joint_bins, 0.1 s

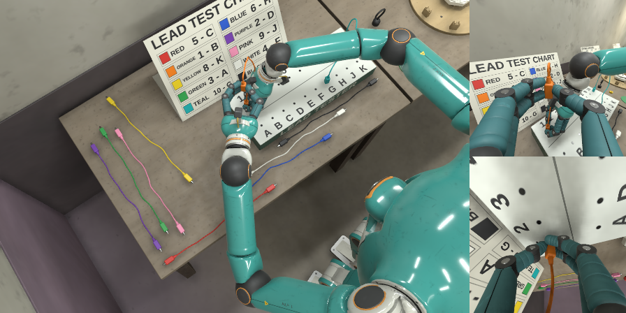R joints 87 41 -71 69 87 -63 -102, 625 -77 70, 19 29 -94, -83 55 1, 0, tips 0 -8 144, 12 4 143, -12 12 146. L joints 53 29 -19 104 61 -43 78, 599 -15 282, 57 -81 -14, -82 -57 0, 8, tips 0 14 144, 12 -12 146, -12 -11 147. Torso joints 456. Base. Camera 266 413 1351, 21 -24 -95, -77 -63 0

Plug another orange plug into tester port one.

127 128 128 129 128 128 128 0 128 128 128 128 128 128 128 128 128 128 128 128 128 128 128 128 0 128 128 128 128 128 128 128 128 128 128 128 128 128
